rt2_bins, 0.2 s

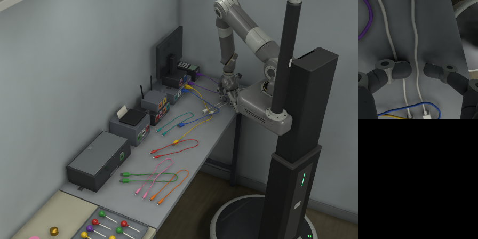R 489 -162 9, -5 0 -100, -99 10 5, 16, tips 0 -22 157, 30 122 159, 0 18 159, -30 124 157. Base. Camera -971 1521 1523, 60 -54 -60, -66 -75 1

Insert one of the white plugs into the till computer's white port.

0 128 128 123 128 128 128 233 128 128 128 128 127 128 128 127 128 128 127 129 128 128 128
